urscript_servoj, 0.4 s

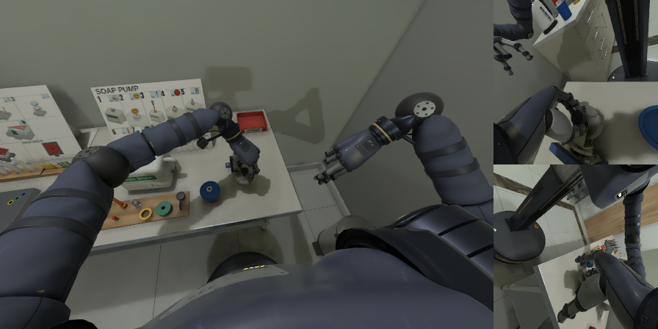R joints -17 57 35 125 111 -102 -91, 313 -340 1004, 31 14 -94, -41 91 0, 96, tips 15 -12 123, 24 105 124, 6 106 125, -10 40 66, -21 39 60. L joints 74 3 -87 69 111 -79 -81, 439 -104 903, 0 1 -100, 79 61 0, 24, tips 15 -27 124, 24 -66 126, 6 -66 125, -9 -40 60, -21 -40 55. Torso joints 716. Base. Head -16 55. Camera 120 -19 1416, 55 -16 -82, -27 -96 0
servoj([-0.3040, 1.0017, 0.6173, 2.1776, 1.9387, -1.7751, -1.5964]) # right
rq_move(0) # right
set_thumb([0.015, -0.012, 0.123]) # right
set_index([0.024, 0.105, 0.124]) # right
set_middle([0.006, 0.106, 0.125]) # right
set_ring([-0.010, 0.040, 0.066]) # right
set_little([-0.021, 0.039, 0.060]) # right
servoj([1.2933, 0.0475, -1.5270, 1.1976, 1.9369, -1.3760, -1.4184]) # left
rq_move(191) # left
set_thumb([0.015, -0.027, 0.124]) # left
set_index([0.024, -0.066, 0.126]) # left
set_middle([0.006, -0.066, 0.125]) # left
set_ring([-0.009, -0.040, 0.060]) # left
set_little([-0.021, -0.040, 0.055]) # left
set_torso([0.716])
set_base([0.000, 0.000, 0.0000])
set_head([-0.2762, 0.9609])

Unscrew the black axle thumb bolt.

servoj([-0.3036, 1.0028, 0.6176, 2.1772, 1.9391, -1.7757, -1.5959]) # right
set_index([0.023, 0.106, 0.124]) # right
servoj([1.3234, 0.2681, -1.6160, 1.6003, 1.6189, -0.8783, -0.4909]) # left
rq_move(230) # left
set_thumb([0.016, -0.043, 0.120]) # left
set_index([0.023, -0.056, 0.123]) # left
set_middle([0.006, -0.059, 0.123]) # left
set_ring([-0.010, -0.041, 0.057]) # left
set_little([-0.021, -0.041, 0.052]) # left
set_base([0.000, 0.000, -0.0002])
